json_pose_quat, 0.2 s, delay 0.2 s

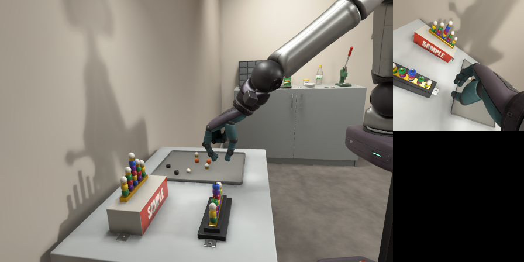R 605 105 114, 1 0 -100, 94 -35 0, 19, tips 15 30 125, 24 64 125, 6 64 125, -10 40 66, -21 39 59. Base. Camera 691 768 365, -3 -96 -26, -100 5 -5
{"arm": {"position": [0.605, 0.105, 0.114], "rotation": [0.000, 0.822, 0.570, 0.003], "gripper": 0.019, "thumb": [0.015, 0.030, 0.125], "index": [0.024, 0.064, 0.125], "middle": [0.006, 0.064, 0.125], "ring": [-0.010, 0.040, 0.066], "little": [-0.021, 0.039, 0.059]}, "base": [0.000, 0.000, 0.000]}

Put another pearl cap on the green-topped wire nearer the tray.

{"arm": {"position": [0.622, -0.001, 0.090], "rotation": [0.000, 0.881, 0.473, 0.001], "index": [0.024, 0.064, 0.126], "middle": [0.006, 0.064, 0.126]}}
